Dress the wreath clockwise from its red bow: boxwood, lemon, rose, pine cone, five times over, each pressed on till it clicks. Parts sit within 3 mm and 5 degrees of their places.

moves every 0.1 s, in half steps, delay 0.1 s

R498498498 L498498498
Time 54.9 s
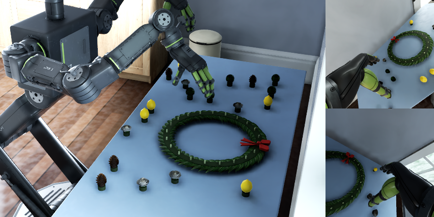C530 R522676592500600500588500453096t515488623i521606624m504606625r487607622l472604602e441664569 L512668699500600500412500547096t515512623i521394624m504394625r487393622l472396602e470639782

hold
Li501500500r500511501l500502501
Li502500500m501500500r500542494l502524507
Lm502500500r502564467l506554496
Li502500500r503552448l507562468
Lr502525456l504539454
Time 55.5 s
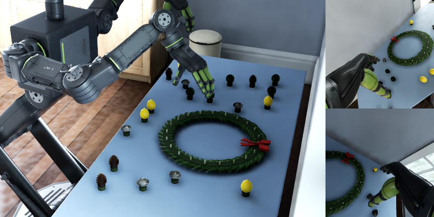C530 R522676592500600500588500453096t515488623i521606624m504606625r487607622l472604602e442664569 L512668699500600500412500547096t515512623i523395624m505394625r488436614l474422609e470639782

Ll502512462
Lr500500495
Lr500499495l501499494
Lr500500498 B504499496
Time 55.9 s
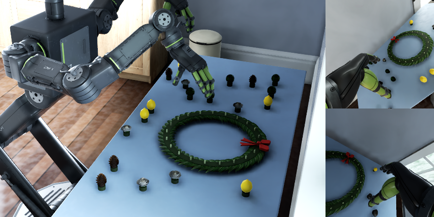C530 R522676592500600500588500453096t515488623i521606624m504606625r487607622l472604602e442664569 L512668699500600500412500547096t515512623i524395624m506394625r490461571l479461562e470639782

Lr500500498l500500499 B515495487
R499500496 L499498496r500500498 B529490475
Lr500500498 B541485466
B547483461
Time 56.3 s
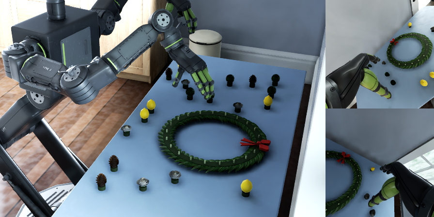C530 R522675584501600500586499450096t515488623i521606624m504606625r487607622l472604602e442664563 L516668691501600499414501551096t515512623i524395624m506394625r490460568l479461560e478638774

Lr500500499 B546483461
B540485465
B530489474
B516495485
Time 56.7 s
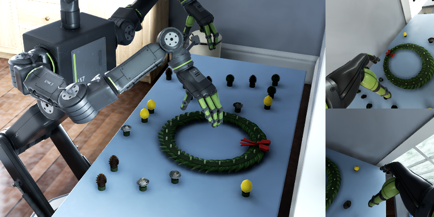C530 R526677551499600501580501440096t515488623i521606624m504606625r487607622l472604602e442664542 L533669658500600500420499560096t515512623i524395624m506394625r490460566l479461560e503639748

hold
hold
hold
hold
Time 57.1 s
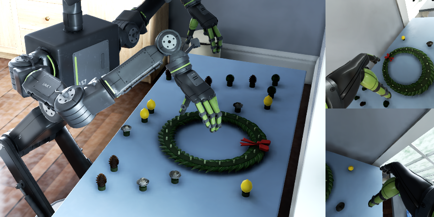C530 R524675547500600500578500438096t515488623i521606624m504606625r487607622l472604602e441664538 L534668653500600500422501562096t515512623i524395624m506394625r490460566l479461560e508640743

hold
hold
hold
hold
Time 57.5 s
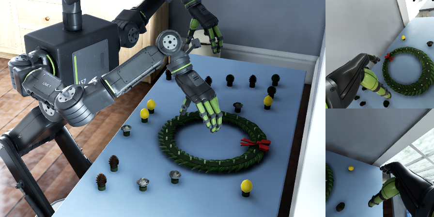C530 R525676546500600501578501438096t515488623i521606624m504606625r487607622l472604602e441664538 L535668653500600500422500562096t515512623i524395624m506394625r490460566l479461560e508639743

hold
hold
R480500492 Lt500489501i500515501m500512500
R462500484
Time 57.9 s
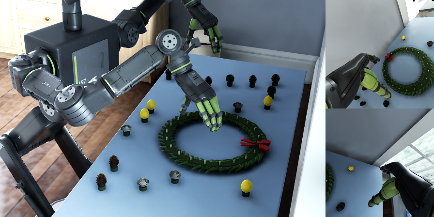C530 R525676547500600500578500438096t515488623i521606624m504606625r487607622l472604602e442664538 L534668653500600500422500562096t515512623i524395624m506394625r490460566l479461560e508639743

R441498479 Lt500487501i500513500m500512500
R425496474 Lt500488500i500510500m500512500
R409496467e423502458 Lt500487500i500512500m500512500
R396498461e401500455 Lt500488500i500512500m500512500
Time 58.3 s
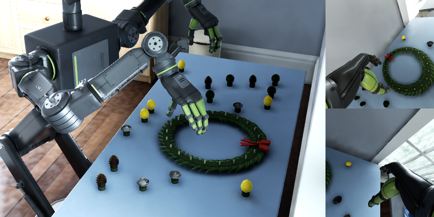C530 R514676542500600500578500438096t515488623i521606624m504606625r487607622l472604602e432666532 L534668653500600500422500562072t515498624i524412625m506409625r490460566l479461560e508639743

R387498458e399506462 Lt500489500i500504500m500511500
R382498458 Lt500496500i500505500m500505500
R382496458 Lt500497500i500503500m500505500
R384498457 Lt500497500
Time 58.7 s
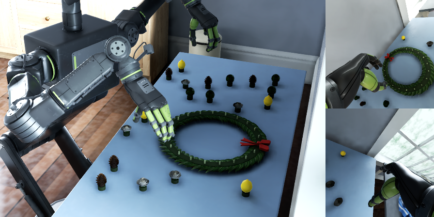C530 R490676533501600500578500438096t515488623i521606624m504606625r487607622l472604602e409668523 L534668653500600500422500562047t515484624i524422626m506422625r490460566l479461560e508639743

R384498457 Lt500492499i499504499m500505499l500500499
R382498458 Lt500498500i500501500m500501500l501500500
R383498460 Li500499500
R387496458
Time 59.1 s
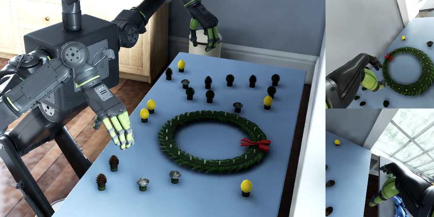C530 R464676523500600500578500438096t515488623i521606624m504606625r487607622l472604602e383670522 L534668653500600500422500562038t515479624i523427625m506426625r490460566l479461559e508639743

R395498462 Li500499500
R404498465
R421498471
R439498478
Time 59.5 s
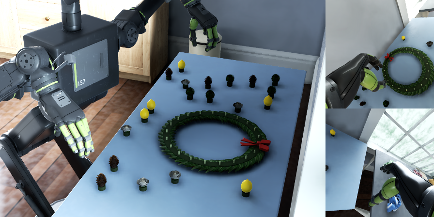C530 R441676515500600500578500438096t515488623i521606624m504606625r487607622l472604602e358670530 L534668653500600500422500562041t515481624i524425625m506425625r490460566l479461559e508639743

R458498483
R475498490
R490498495
R497498499
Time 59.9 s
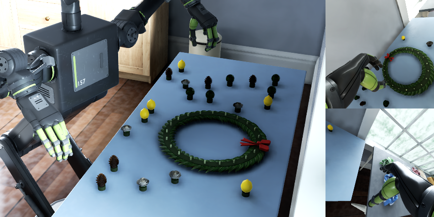C530 R430676511500600500578500438096t515488623i521606624m504606625r487607622l472604602e348669536 L534668653500600500422500562041t515482624i524425625m506425625r490460566l479461559e508639743

hold
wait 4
R502498499
hold
hold
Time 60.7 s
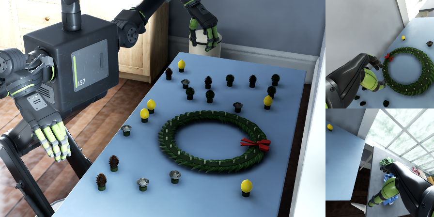C530 R430676511500600500578500438096t515488623i521606624m504606625r487607622l472604602e348669536 L534668653500600500422500562041t515482624i524425625m506425625r490460566l479461559e508639743

hold
L503498501
L511494502497498499500
L529484509493494498500
L549474516488488496500e497516510
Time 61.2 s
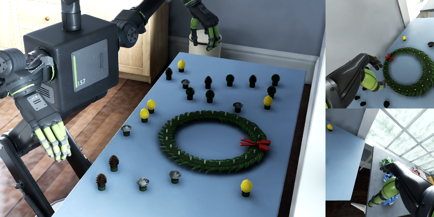C530 R430676511500600500578500438096t515488623i521606624m504606625r487607622l472604602e348669536 L536667653501600498421502561041t515482624i524425625m506425625r490460566l479461559e508639743

L568466524485484495500e498518511
L586462537481480494500e498526513
L602462552478476493500e500536517
R503500501 L614466567478472493500e503540514
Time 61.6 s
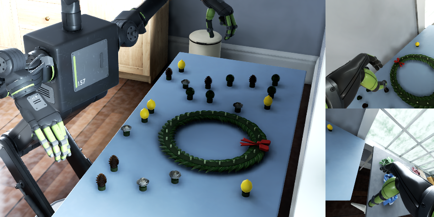C530 R430676511500600500578500438096t515488623i521606624m504606625r487607622l472604602e348668536 L552660660506599486414512549041t515482624i524425625m506425625r490460566l479461559e508644746

L625474584480468492500e508546510
L631488601481464494500e510552509
L631504614484464497500e514552503
L629526621487462500500e518552498
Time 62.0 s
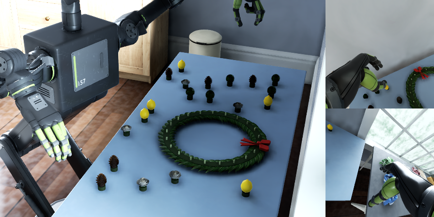C530 R430676511500600500578500438096t515488623i521606624m504606625r487607622l472604602e348669536 L580655679514595473405521524041t515482624i524425625m506425625r490460566l479461559e509654748

L622548624492462503500e523550492
L612566621498464505500e526550489
L599582613501466508500e527546482
Re500500500 L586592601506470511500e530540476
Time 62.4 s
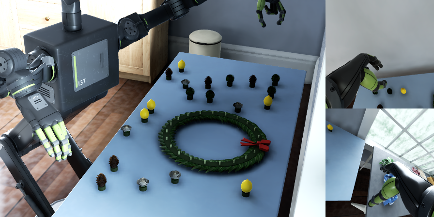C530 R430675511500600500578500438096t515488623i521606624m504606625r487607622l472604602e348669536 L606668707518595473402518497041t515482624i524425625m506425625r490460566l479461559e514666747

L571596589511472513500e531536474
L561594580514474514500e535528468
L546590566516480513500e530520470
L533576554517484513500e526514471
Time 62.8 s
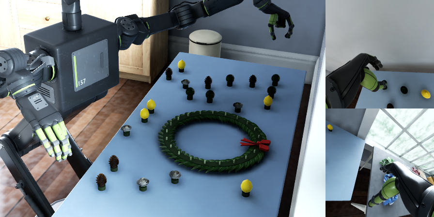C530 R430676511500600500578500438096t515488623i521606624m504606625r487607622l472604602e348669536 L620689726512598483403508479041t515482624i524425625m506425625r490460566l479461559e520674740

L522564543517486513500e526508471
L515550535515490512500e522506473
L510540528514492510500e517504477
L505528519511494507500e513502484
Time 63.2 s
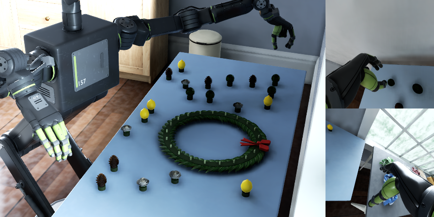C530 R430676511500600500578500438096t515488623i521606624m504606625r487607622l472604602e348669536 L624703736503600495404502471041t515482624i524425625m506425625r490460566l479461559e526676734

L502516512508496505500e509498488
L501506508e505498492
hold
hold
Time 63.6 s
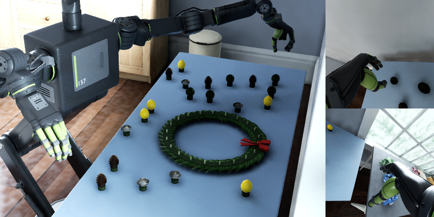C530 R430676511500600500578500438096t515488623i521606624m504606625r487607622l472604602e348668536 L625706739500600500405500468041t515482624i524425625m506425625r490460566l479461559e528676731

hold
L497498499
hold
L499500498
L499514498
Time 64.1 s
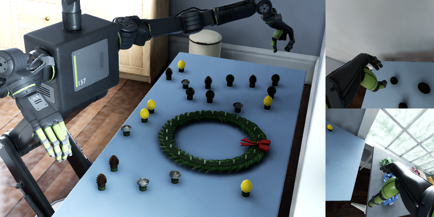C530 R430676511500600500578500438096t515488623i521606624m504606625r487607622l472604602e348668536 L625707739500600500405500468041t515482624i524425625m506425625r490460566l479461559e528676731

L497532499
L498550501
L499560498
L499560498
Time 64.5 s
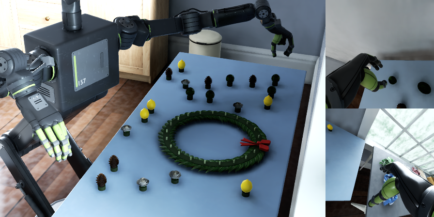C530 R430676511500600500578500438096t515488623i521606624m504606625r487607622l472604602e348668536 L625714739500600500405500468041t515482624i524425625m506425625r490460566l479461559e527678733

L497552499
L497536499
L497522499
L499508498500498500500
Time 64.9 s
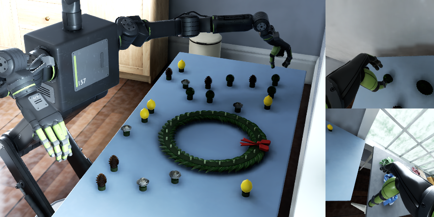C530 R430676511500600500578500438096t515488623i521606624m504606625r487607622l472604602e348668536 L625725739500600500405500469041t515482624i524425625m506425625r490460566l479461559e525681734

L500500500
hold
hold
hold
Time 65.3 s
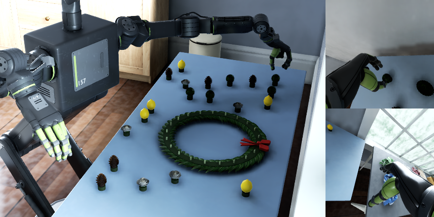C530 R430676511500600500578500438096t515488623i521606624m504606625r487607622l472604602e348668536 L625727739500600500405500468041t515482624i524425625m506425625r490460566l479461559e525681733

hold
L497496497
L497494497
hold
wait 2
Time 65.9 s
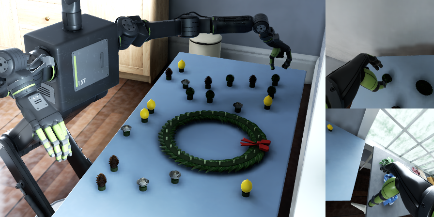C530 R430676511500600500578500438096t515488623i521606624m504606625r487607622l472604602e348668536 L624726739500600500405500468041t515482624i524425625m506425625r490460566l479461559e525681734

L498502505
L495510510
L495522510
L497534510t500499500m500501500
L497544503t500493499i500503500m500503499l500500499
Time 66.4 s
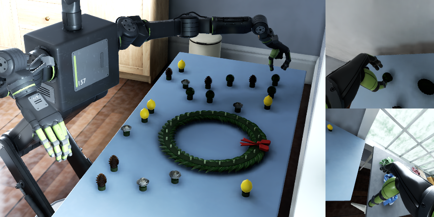C530 R430676511500600500578500438096t515488623i521606624m504606625r487607622l472604602e348668536 L624729741500600500405500468041t515482624i524425625m506425625r490460566l479461559e525682734

L498546501t500495500i500505500m500505500l500500501
L500536500t500495500m500505500l500500501
L499522498t500497500i500505500m500504500l500500501
Lt500496500i500505500m501505500
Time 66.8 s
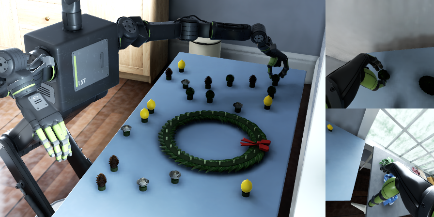C530 R430676511500600500578500438096t515488623i521606624m504606625r487607622l472604602e348668536 L624739741500600500405500468032t515476624i524429625m506430625r490460566l479461560e525685734

L497500499t500496499i500502499m500502499l500500499
Lt501485496i499506498m500506498r500499498l500500498
Lt503474492i498511497m499510496r500500497l501500497
Lt503473491i498513497m500512496r500500497
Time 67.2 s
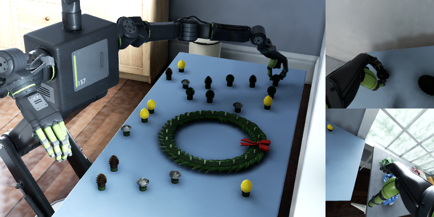C530 R430676511500600500578500438096t515488623i521606624m504606625r487607622l472604602e348668536 L624740741500600500405500468029t515475624i524430625m506432625r490460565l478461559e525685734

L500496500t503473491i498514496m500513495r500500497l501499497
L500486500i499515496r500500497
L499474498r500500497l500500498
L497464499r500500497l500500498
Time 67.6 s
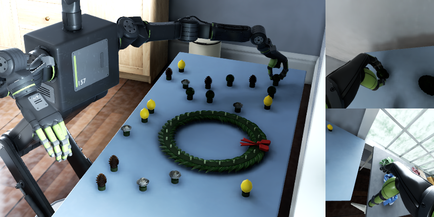C530 R430676511500600500578500438096t515488623i521606624m504606625r487607622l472604602e348668536 L624739741500600500405500468027t515474624i524430625m506432625r490460562l479460556e525685734

L497462499
L498474501m499513495r500499497l500499498
L500488500
hold
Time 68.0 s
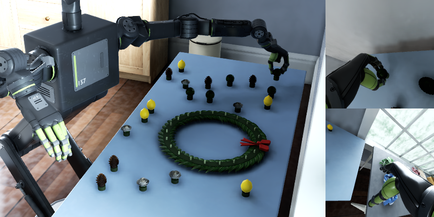C530 R430676511500600500578500438096t515488623i521606624m504606625r487607622l472604602e348668536 L624733741500600500405500468027t515474624i524431625m506432625r490460559l478460553e524683735

Lr500499499l500499498
hold
hold
L497474497500504500500r499499499
L494448489500510500500
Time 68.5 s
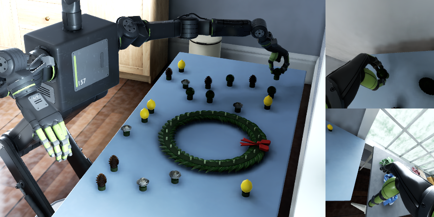C530 R430676511500600500578500438096t515488623i521606624m504606625r487607622l472604602e348668536 L624733741500600500405500468027t515474624i524431625m506432625r490459557l478458551e524683734

L488432473502512499500
L481430449500514500500
L470440417500514500500
L460460391500514500500
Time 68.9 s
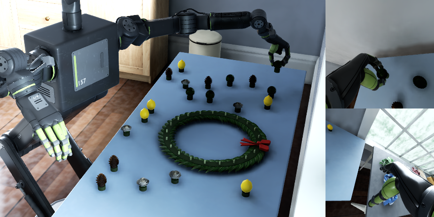C530 R430676511500600500578500438096t515488623i521606624m504606625r487607622l472604602e348668536 L622720735500600500403500476027t515474624i524431625m506432625r489458556l478458551e523678738

L458480379501514502500
L457494375501514502500
L456500373498516501500
L457500375498516501500e517512481
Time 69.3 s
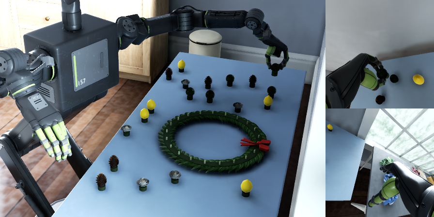C530 R430676511500600500578500438096t515488623i521606624m504606625r487607622l472604602e348668536 L613714709500600501401500487027t515474624i524431625m506432625r489458556l478458551e521677740

L459496377500514500500e523518470
L458496375500514500500
L457498375500514500500
L457498377500514500500
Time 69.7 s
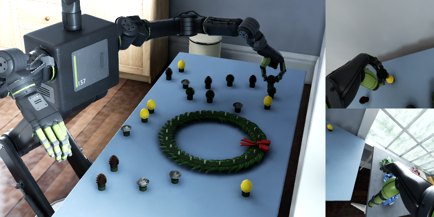C530 R430676511500600500578500438096t515488623i521606624m504606625r487607622l472604602e348669536 L604715681501600500400501498027t515474624i524431625m506432625r489458556l478458551e525681734

L459498377501514502500
L459498377501514502500
L457498377498516501500
L457498377498516501500e526516420
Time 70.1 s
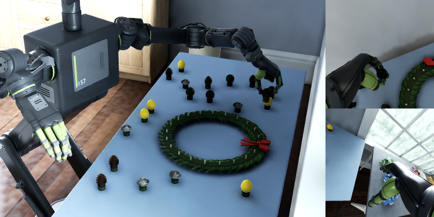C530 R430676511500600500578500438096t515488623i521606624m504606625r487607622l472604602e348669536 L595715654500600501400500508027t515474624i524431625m506432625r489458556l478458551e533688719

L457498377500514500500
L458498379500514500500
L461500387500514500500
L466504400499514498500
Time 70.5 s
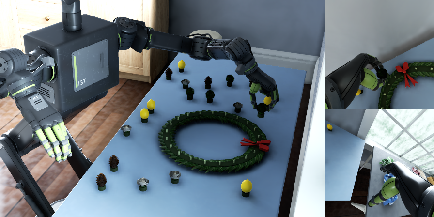C530 R430676511500600500578500438096t515488623i521606624m504606625r487607622l472604602e348669536 L586715626500600500402500520027t515474624i524431625m506432625r489458556l478458551e538692699

L472512419497514499500
L478518440498512501500
L488520466500508500500
L493520486500506500500
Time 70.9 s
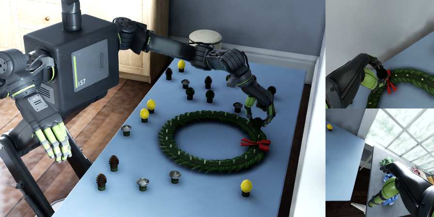C530 R430676510500600500578500438096t515488623i521606624m504606625r487607622l472604602e348668536 L579718607500600500405500530027t515474624i524431625m506432625r489458556l478458551e538694685

L497512497
hold
hold
hold
hold
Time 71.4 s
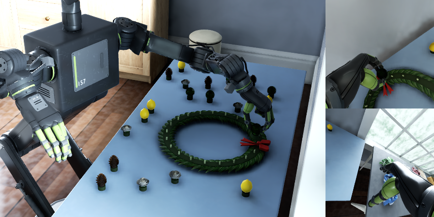C530 R430676511500600500578500438096t515488623i521606624m504606625r487607622l472604602e348668536 L578721604500600500405500532027t515474624i524431625m506432625r489458556l478458551e538695683

L501500504
L502500506
hold
L499498504
hold
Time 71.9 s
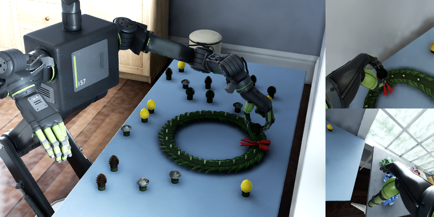C530 R430676511500600500578500438096t515488623i521606624m504606625r487607622l472604602e348668536 L579721605500600500405500532027t515474624i524431625m506432625r489458556l478458551e538696684

hold
L501516496
L501534491e497508499
L499540492
L501534497
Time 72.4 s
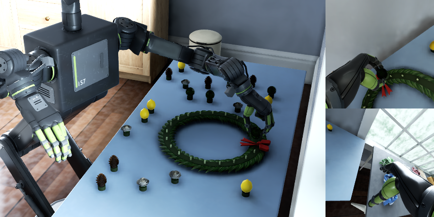C530 R430676511500600500578500438096t515488623i521606624m504606625r487607622l472604602e348669536 L579725604500600501405500532027t515474624i524431625m506432625r489458556l478458551e537697683

L501528502
L499522504
L499518503
L501514502
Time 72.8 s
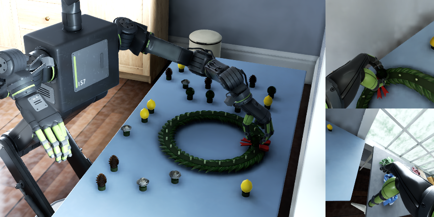C530 R430676511500600500578500438096t515488623i521606624m504606625r487607622l472604602e348669536 L579732603500600500405500532027t515474624i524431625m506432625r489458556l478458551e537699684

hold
Lt504474491i497515496r500499500
hold
L499498503
